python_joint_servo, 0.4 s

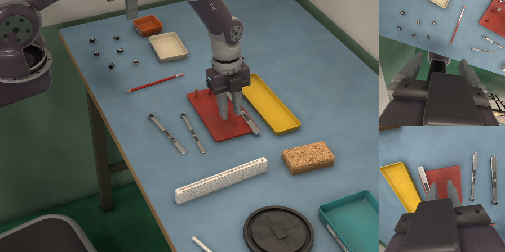R joints 8 59 29 60 -17 31 109, 527 -286 59, 0 -16 -99, -98 19 -3, 27. L joints -24 30 11 107 0 32 24, 412 35 237, 0 0 -100, 0 -100 0, 94. Torso joints 817. Camera -221 -1220 1069, 42 62 -66, 83 -55 1
right.servo_j([0.132, 1.030, 0.505, 1.053, -0.301, 0.548, 1.894])
right.gripper.move(0.027)
left.servo_j([-0.412, 0.532, 0.187, 1.873, -0.001, 0.552, 0.413])
left.gripper.move(0.094)
torso.move(0.817)

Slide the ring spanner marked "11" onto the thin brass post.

right.servo_j([0.229, 0.918, 0.591, 1.191, 0.367, 0.458, 1.219])
left.servo_j([-0.412, 0.531, 0.187, 1.873, -0.002, 0.551, 0.414])
